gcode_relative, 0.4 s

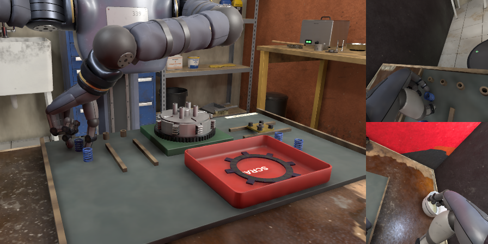R 461 -346 297, 0 0 -100, 92 -39 0, 96, tips 15 -12 123, 21 106 124, 4 106 125, -13 107 122, -28 104 102. L 437 -191 27, 0 1 -100, 66 75 1, 15, tips 15 -26 124, 15 -68 126, 7 -43 74, -10 -40 66, -21 -39 59. Camera 1061 -232 268, -87 38 -31, 40 92 2

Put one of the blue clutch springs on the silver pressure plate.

T2 G91 G1 X0.0 Y0.0 Z0.0 A0.0 B0.0 C0.0 S6.4
T2 M100 (thumb) 0.1 -4.4 0.0
T2 M100 (index) 0.1 7.2 -0.5
